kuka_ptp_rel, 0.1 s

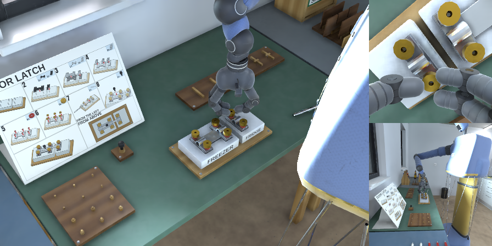R joints 72 51 -109 126 -69 -28 133, 478 -247 75, 0 1 -100, 87 49 0, 12, tips 0 -19 158, 15 16 160, -15 15 160. Torso joints 877. Base. Camera 48 766 1111, 36 -61 -71, -86 -52 1

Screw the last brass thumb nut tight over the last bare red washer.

PTP_REL {A1 0.01, A2 0.00, A3 0.02, A4 -0.07, A5 -0.08, A6 0.19, A7 0.14}
GRIP(11.3)
SET_thumb({thumb_x 0.0, thumb_y -17.5, thumb_z 10.1})
SET_index({index_x 0.0, index_y 14.9, index_z 8.7})
SET_middle({middle_x 0.0, middle_y 15.8, middle_z 9.6})
